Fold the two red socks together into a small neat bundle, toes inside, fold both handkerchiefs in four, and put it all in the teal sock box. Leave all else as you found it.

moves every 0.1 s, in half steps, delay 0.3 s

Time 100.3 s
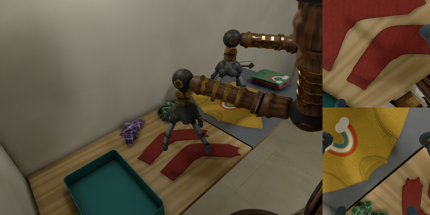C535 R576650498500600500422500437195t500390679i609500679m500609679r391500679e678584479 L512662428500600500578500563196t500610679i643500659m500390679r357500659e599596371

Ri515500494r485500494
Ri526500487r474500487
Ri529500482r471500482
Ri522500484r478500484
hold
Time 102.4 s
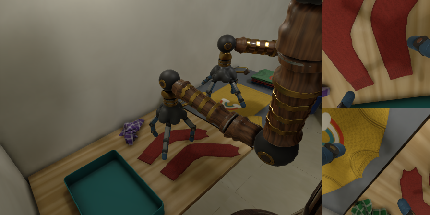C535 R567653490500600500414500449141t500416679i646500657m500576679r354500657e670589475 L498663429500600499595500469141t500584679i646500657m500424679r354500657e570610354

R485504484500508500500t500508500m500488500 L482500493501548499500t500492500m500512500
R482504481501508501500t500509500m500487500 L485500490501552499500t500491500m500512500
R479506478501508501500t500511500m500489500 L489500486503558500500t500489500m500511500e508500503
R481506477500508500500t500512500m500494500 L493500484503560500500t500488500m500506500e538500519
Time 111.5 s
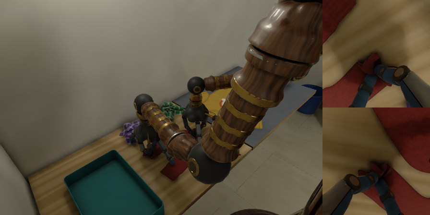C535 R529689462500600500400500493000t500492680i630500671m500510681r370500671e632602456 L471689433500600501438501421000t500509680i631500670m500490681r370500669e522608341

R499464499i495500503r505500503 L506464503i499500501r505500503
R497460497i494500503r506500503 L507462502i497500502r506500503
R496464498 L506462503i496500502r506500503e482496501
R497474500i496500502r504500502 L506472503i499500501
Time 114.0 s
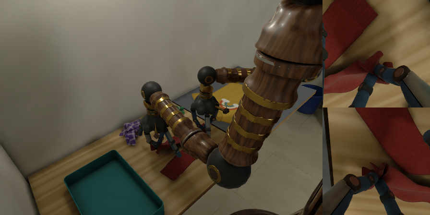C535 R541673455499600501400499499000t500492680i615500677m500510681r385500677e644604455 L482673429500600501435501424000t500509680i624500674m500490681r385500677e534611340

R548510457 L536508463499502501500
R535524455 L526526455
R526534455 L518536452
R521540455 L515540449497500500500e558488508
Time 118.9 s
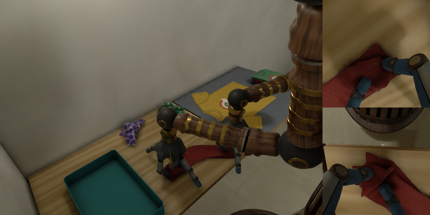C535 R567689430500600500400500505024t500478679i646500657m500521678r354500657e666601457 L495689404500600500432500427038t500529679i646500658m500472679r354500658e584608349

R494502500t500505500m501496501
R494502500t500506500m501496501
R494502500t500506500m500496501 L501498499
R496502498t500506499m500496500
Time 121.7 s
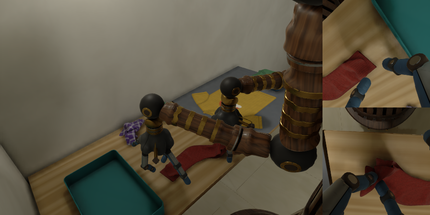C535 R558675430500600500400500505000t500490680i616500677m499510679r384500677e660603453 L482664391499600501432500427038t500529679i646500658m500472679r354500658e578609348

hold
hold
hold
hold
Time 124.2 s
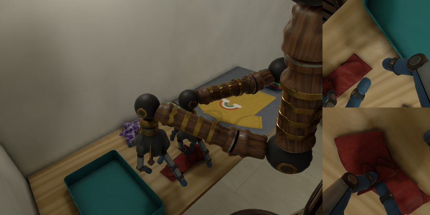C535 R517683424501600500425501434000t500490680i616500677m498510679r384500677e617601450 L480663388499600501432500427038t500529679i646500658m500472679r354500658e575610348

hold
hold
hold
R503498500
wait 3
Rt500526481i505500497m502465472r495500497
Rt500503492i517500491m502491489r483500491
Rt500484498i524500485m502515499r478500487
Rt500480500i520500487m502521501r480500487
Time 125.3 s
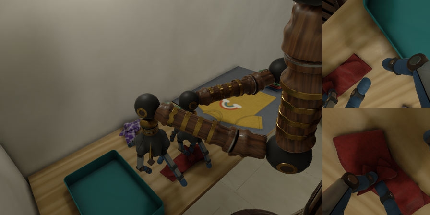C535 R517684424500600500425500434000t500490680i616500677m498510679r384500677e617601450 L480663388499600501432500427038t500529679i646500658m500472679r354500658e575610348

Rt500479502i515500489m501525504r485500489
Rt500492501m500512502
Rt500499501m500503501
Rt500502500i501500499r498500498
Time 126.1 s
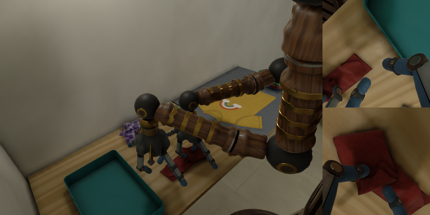C535 R517684424500600500425500434041t500469679i645500658m500530679r356500660e617601450 L480663388499600501432500427038t500529679i646500658m500472679r354500658e575610348

hold
R503488500t500496500m500504500 Lt500504500m500495500
R504474502t500490500m500510500 L503498500t500509500m500490500
R510456504t500486500m500515500 L507500504t500514500m500485500
R518444510t500483500m500517500 L514502512500502500500t500516500m500483500
R538446525t500485500m500516500 L531506526500504500500t500517500m500482500
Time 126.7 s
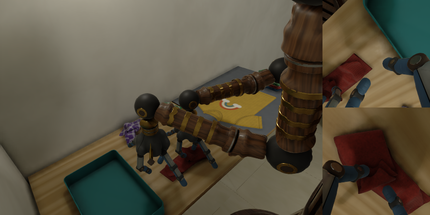C535 R517682424500600500425500434044t500468679i646500658m500532679r356500660e617601450 L480663388499600501432500427043t500531679i646500658m500469679r354500658e575610348

R554454542e560516493 L544508538500506500500
R563464548e564514497 L550508543500506500500
R563470548e557498531 L549510542500506500500
R564476552e552478569 L543510539499506499500
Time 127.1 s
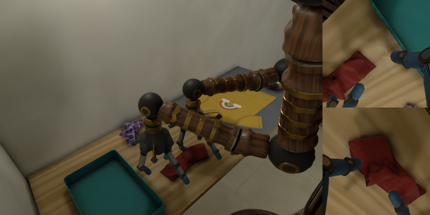C535 R523671428500600500425500434083t500448679i646500658m500551679r356500660e623602451 L484664392499600501430500428083t500552679i646500658m500450679r354500658e577610348

R571482562e557460595 L533510532
R581486572e572460584 L526510525500502500500
R583490578e584468558 L521508516
R583494578500500500500 L515506507
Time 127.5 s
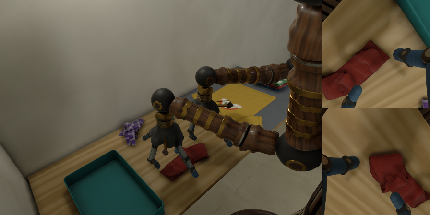C535 R536665439499600500425499434089t500446679i646500658m500554679r356500660e637602456 L493666401500600500427500431090t500555679i646500658m500445679r354500658e582608348

R580496575 L510506504
R574496568 L506504503
R551498551 L503504503
R530498532 L501502501
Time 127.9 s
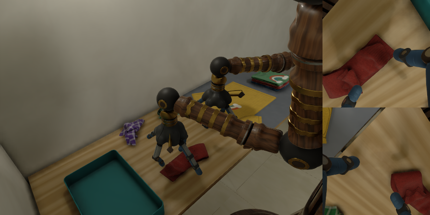C535 R553663456498600501425499434089t500446679i646500658m500554679r356500660e655595470 L497669405500600500427500432091t500555679i646500658m500445679r354500658e584608348

R515498513
L500500497
hold
hold
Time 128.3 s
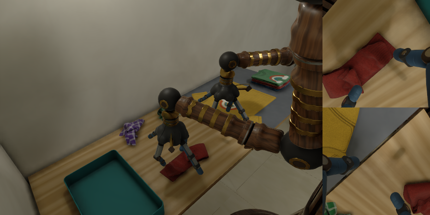C535 R563663466498600501425499434089t500446679i646500658m500554679r356500660e668590475 L498669406500600500427500432091t500555679i646500658m500445679r354500658e585608348

hold
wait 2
R497500497
hold
hold
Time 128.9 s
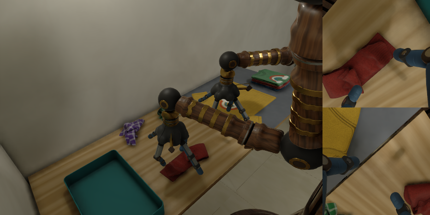C535 R564663466499600501425500434089t500446679i646500658m500554679r356500660e668589475 L498669406500600500427500432091t500555679i646500658m500445679r354500658e585607348

R500498497
hold
L500502497t500494500m500505500
L500508497
L499518496t500494500m500505500e500500506
L499526496t500494500m500505500e501500504
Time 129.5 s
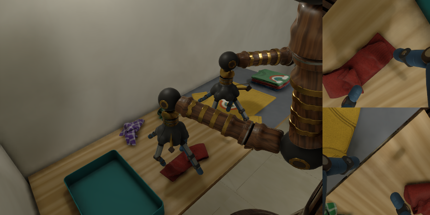C535 R563663466499600501425500434089t500446679i646500658m500554679r356500660e668589475 L498669406500600500427500432091t500555679i646500658m500445679r354500658e585607348

L499534496500502500500t500494500m500505500e499500501
L499540496t500494500m500505500e497500500
L499544496t500494500m500505500
L499544496t500494500m500505500
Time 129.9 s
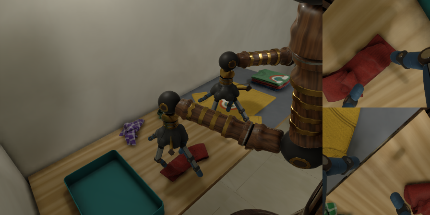C535 R563663466499600501425500434089t500446679i646500658m500554679r356500660e668590475 L498673406500600500427500432077t500547679i646500658m500451679r354500658e585607349

L500540497t500494500m500505500
L500536497t500494500m500505500
L500530497t500494500m500505500
L500520497t500494500m500505500
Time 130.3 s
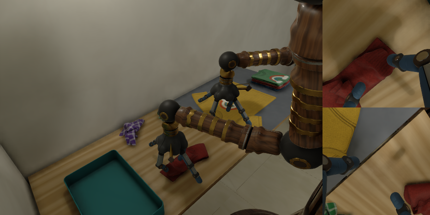C535 R563663466499600501425500434089t500446679i646500658m500554679r356500660e668589475 L498683405500600499426500432063t500539679i646500658m500457679r354500658e585607349

L500510497t500494500m500505500
Lt500494500m500505500
Lt500495500m500504500
Lt500495500m500504501
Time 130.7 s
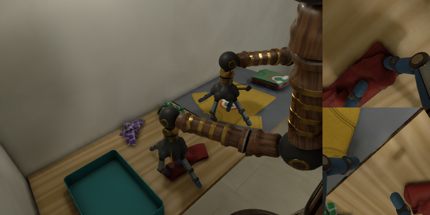C535 R563663466499600501425500434089t500446679i646500658m500554679r356500660e668589475 L497689405500600500426500432050t500532679i646500658m500463679r354500658e584608348

Lt500495500m500504501
Lt500495500m500504501
Lt500495500m500505500
Lt500495500m500505500
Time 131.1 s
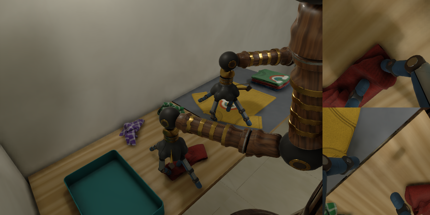C535 R563663466499600501425500434089t500446679i646500658m500554679r356500660e668589475 L497689405500600500426500432037t500525679i646500658m500468678r354500658e584608348

Lt500495500m500505500
Lt500495500m500504500
Lt500495500m500504500
Lt500495500m500504500
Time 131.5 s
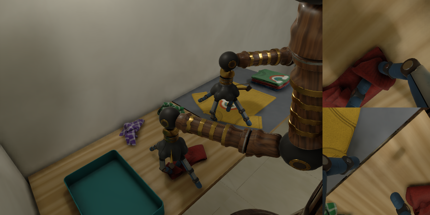C535 R563663466499600501425500434089t500446679i646500658m500554679r356500660e668589475 L497689405500600500426500432025t500518679i646500658m500474678r354500658e584608348

Lt500495500m500504500
Lt500495500m500504500
Lt500495500m500499500
Lt500494500m500499500
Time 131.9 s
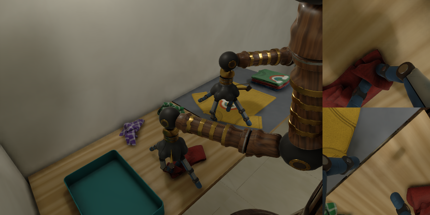C535 R563663466499600501425500434089t500446679i646500658m500554679r356500660e668589475 L497689405500600500426500432014t500512679i646500658m500478678r354500658e584608348

Lm500502499
L501504499t500488492i497500502m500519491r503500503
Lt500478482i494500505m500535478r507500506
Lt500471475i492500506m500544467r507500506
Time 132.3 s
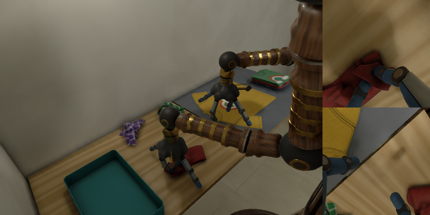C535 R563663466499600501425500434089t500446679i646500658m500554679r356500660e668589475 L497689405500600500426500432009t500506680i646500658m500478679r354500658e584608348

Lt500471477i492500506r508500506
Li492500506m500541469r508500506
Li492500505r508500506
Li492500505r508500505
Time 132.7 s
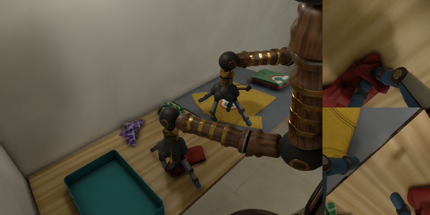C535 R563663466499600501425500434089t500446679i646500658m500554679r356500660e668589475 L497689405500600500426500432002t500504678i640500662m500482677r360500663e584608348

Li492500505r508500505
Li492500505r506500504
L500498497i491500505r507500504
L501494499i491500504r505500502
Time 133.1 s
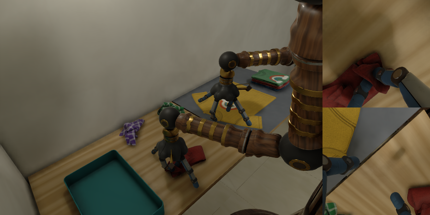C535 R563663466499600501425500434089t500446679i646500658m500554679r356500660e668589475 L497689405500600500426500432002t500504678i630500669m500482677r369500670e584608348

L503490500i493500504r502500501e503500506
L504482502r503500501e504498507
L506470503r504500502e504498504
L508464503
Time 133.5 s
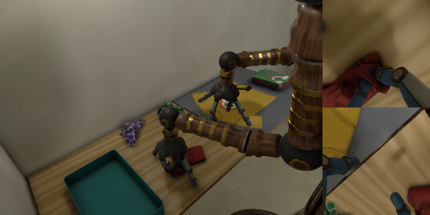C535 R563663466499600501425500434089t500446679i646500658m500554679r356500660e668589475 L497689405500600500426500432002t500504678i620500675m500482677r378500675e584608348

L508462503i499500500r504500501
L507468504
L506478503r502500501
L503488500
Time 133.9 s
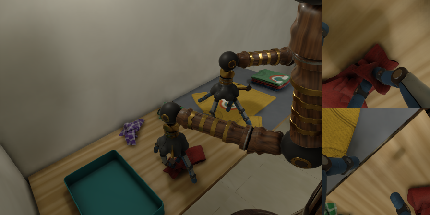C535 R563663466499600501425500434089t500446679i646500658m500554679r356500660e668589475 L499683406500600500426500432002t500504678i616500677m500482677r381500676e586607349

hold
hold
hold
hold
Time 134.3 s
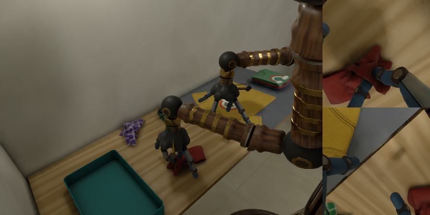C535 R563663466499600501425500434089t500446679i646500658m500554679r356500660e668589475 L500678407500600500426500432002t500504678i615500677m500482677r384500677e586607349

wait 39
L506492503
L515482510
L531470523e511496506
L545462535e515494507
L554468545e515494507
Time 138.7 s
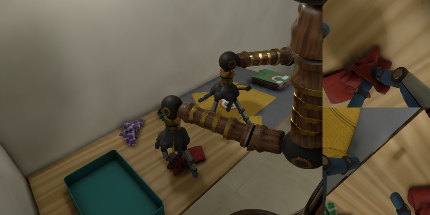C535 R563663466499600501425500434089t500446679i646500658m500554679r356500660e668589475 L500678408500600500426500432002t500504678i615500677m500482677r385500677e586607349

L560480551e514494506
L561496552e514494506
L558510549501502499500e513494505
L553520544e511496506
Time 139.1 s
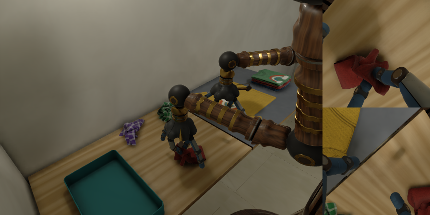C535 R563663466499600501425500434089t500446679i646500658m500554679r356500660e668590475 L509671415500600500426500432002t500504678i615500677m500482677r385500677e590606350

L544526538e508496506
L536532529
L526536519
L517536512
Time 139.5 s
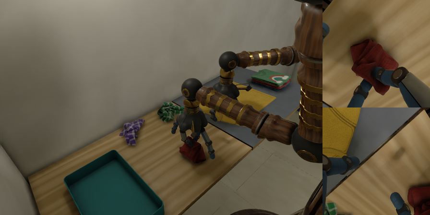C535 R563663466499600501425500434089t500446679i646500658m500554679r356500660e668589475 L522672426500600499426500433002t500504678i615500677m500482677r385500677e593604351

L510534507
L507526504
L504516502
L501506499
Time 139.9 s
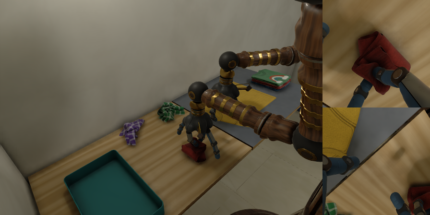C535 R563663466499600501425500434089t500446679i646500658m500554679r356500660e667589475 L528680432500600499426500433002t500504678i615500677m500482677r385500677e593604351

hold
hold
hold
hold
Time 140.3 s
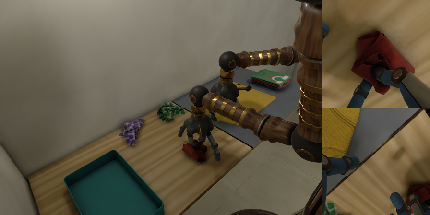C535 R563663466499600501425500434089t500446679i646500658m500554679r356500660e667589475 L529684433500600500426500433002t500504678i615500677m500482677r385500677e593604351

Lt500472478m500540470
Lt500488488i508500496m500525481r492500496
Lt500521502i517500491m500494497r480500488
Lt500538502i523500486m500470502r479500487
Lt500539502i523500484m500463504r484500489
Lt500534499m500471504r487500491
Lt500524498m500489501r491500493
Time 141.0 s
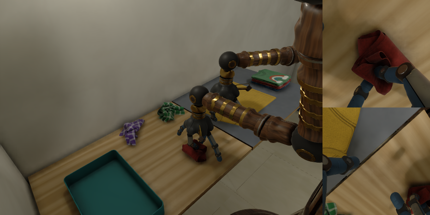C535 R563663466499600501425500434089t500446679i646500658m500554679r356500660e668589475 L529684433500600500426500433012t500514677i627500671m500483674r372500671e593604351

Lt500517498r494500495
hold
Lt500502500r495500496
Lt500497501
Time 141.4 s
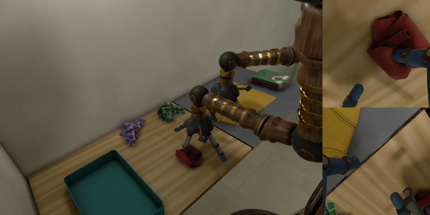C535 R563663466499600501425500434089t500446679i646500658m500554679r356500660e667589475 L529684433500600500426500433088t500557677i645500658m500450679r356500660e593604351

Lt500495502r498500498
Lt500494502
Lt500493501
Lt500494501
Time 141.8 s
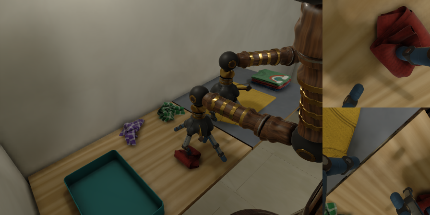C535 R563663466499600501425500434089t500446679i646500658m500554679r356500660e667589475 L529684433500600500426500433090t500560677i646500658m500450679r354500657e593604351

Lt500495501
Lt500496501
hold
Lt500498500
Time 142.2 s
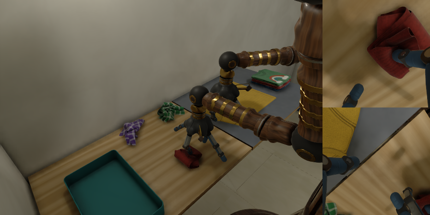C535 R563663466499600501425500434089t500446679i646500658m500554679r356500660e667589475 L529684433500600500426500433083t500552679i646500658m500450679r354500657e593604351

hold
L500498497
L500496497t500500499
L500494497
L500486497t500501500e504498507
L500474497
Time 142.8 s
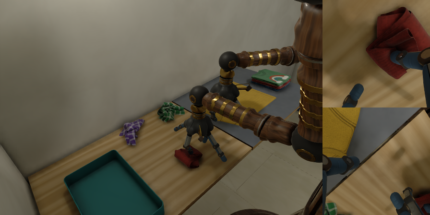C535 R563663466499600501425500434089t500446679i646500658m500554679r356500660e667589475 L529684433500600500426500433079t500548679i646500658m500450679r354500657e593604351

L496458493t500501500
L488446487
L469448471e496502501
L449458452e490504498
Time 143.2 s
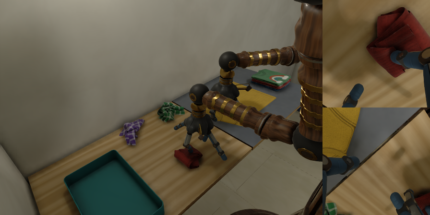C535 R563663466499600501425500434089t500446679i646500658m500554679r356500660e668590475 L529681433500600500426500433080t500549679i646500658m500450679r354500657e594604351

L433474436e483508494
L424486429e476510492
L422496428e472510494
L428502433e470510495
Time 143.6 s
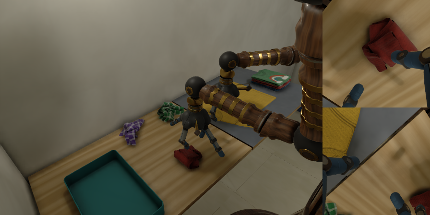C535 R563663466499600501425500434089t500446679i646500658m500554679r356500660e667590475 L522670427500600500426500433080t500549679i646500658m500450679r354500657e594604351

L447504448
L468502467
L485500484
hold
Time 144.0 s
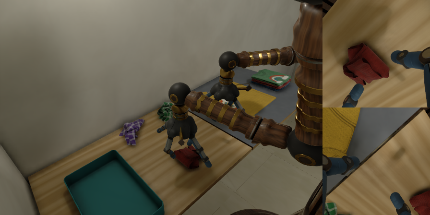C535 R563663466499600501425500434089t500446679i646500658m500554679r356500660e668589475 L506669412500600501426501433080t500550679i646500658m500450679r354500657e589606349

hold
hold
hold
Lt500501500
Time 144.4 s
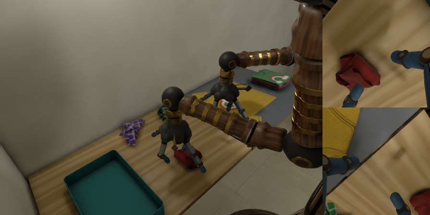C535 R563663466499600501425500434089t500446679i646500658m500554679r356500660e668589475 L502669408500600500426500433080t500550679i646500658m500450679r354500657e587607349

Lt500509503i495500504m500492503r505500504
Lt500523505i484500512m500472505r516500512
Lt500542503i473500517m500455502r528500517
Lt500545498i471500516m500451497r530500516
Lt500534495i479500510m500466495r521500510
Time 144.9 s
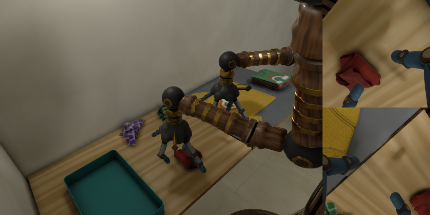C535 R563663466499600501425500434089t500446679i646500658m500554679r356500660e668589475 L502669408500600500426500433084t500552680i645500659m500448680r355500658e587607349

Lt500518496
Lt500508498
hold
hold
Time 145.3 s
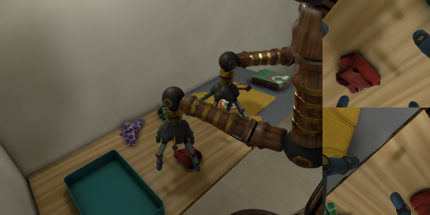C535 R563663466499600501425500434089t500446679i646500658m500554679r356500660e668589475 L502669408500600500426500433187t500602681i614500677m500396681r387500677e587607349

R489498505500506500500 L503498500t500493500i497500500m500502500r504500500
R474498516500512500500 L508496506t500488500i491500500m500508500r509500500
R454498533500522500500 L517496512500502500500t500488500i488500500m500511500r512500500
R434498550501532501500 L521494516t500491500i489500500m500511500r512500500
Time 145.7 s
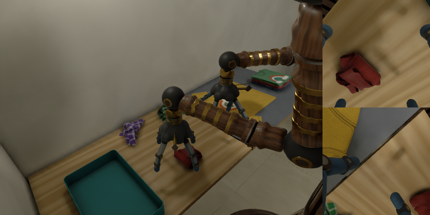C535 R563663466499600501425500434089t500446679i646500658m500554679r356500660e668589475 L502669408500600500426500433196t500611679i610500679m500390679r390500678e587607349

R422500558501538501500 L525494520500504500500t500494500i489500500m500510500r512500500e507498504
R418498559501540501500 L525494523t500495500i489500500m500510500r512500500
R417498560501540501500 L528492523500502500500t500495500i489500500m500510500r512500500
R417498563501542501500 L528492523501504501500t500494500i489500500m500510500r512500500
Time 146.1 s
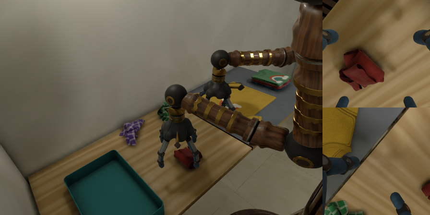C535 R554663473499600500415499447089t500446679i646500658m500554679r356500660e658592474 L505669411500600500425500433175t500596679i597500679m500402679r403500679e588607348

R417498563503542503500 L526494522t500493500i490500500m500510500r505500500
R418496562503540503500e416468525 L526492522501504499500t500492500i496500500m500504500r505500500e503498506
R420496561503538503500e417462527 L526492522t500492500i496500500m500504500
R425496555503536503500e422464520 L525494520500502500500t500502500i499500500m500501500r502500500
